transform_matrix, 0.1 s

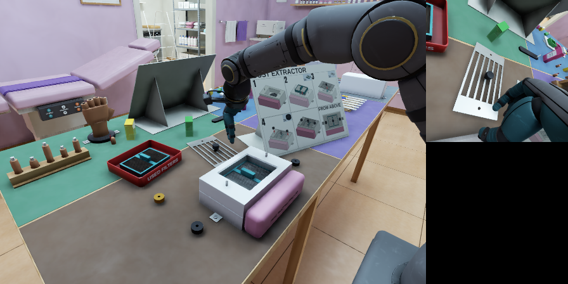R 569 -90 114, -23 10 -97, 73 -63 -24, 18, tips 13 18 104, 13 61 106, 6 36 62. Base. Camera 182 385 428, 61 -63 -47, -71 -70 2
matrix: 0.637 0.734 -0.235 0.569 0.767 -0.634 0.100 -0.090 -0.076 -0.244 -0.967 0.114; gripper: 0.018; thumb: 0.013 0.018 0.104; index: 0.013 0.061 0.106; middle: 0.006 0.036 0.062
base: 0.000 0.000 0.000

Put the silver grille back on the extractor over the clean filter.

matrix: 0.280 0.939 -0.198 0.622 0.960 -0.275 0.054 -0.115 -0.003 -0.205 -0.979 0.102; thumb: 0.013 0.017 0.104
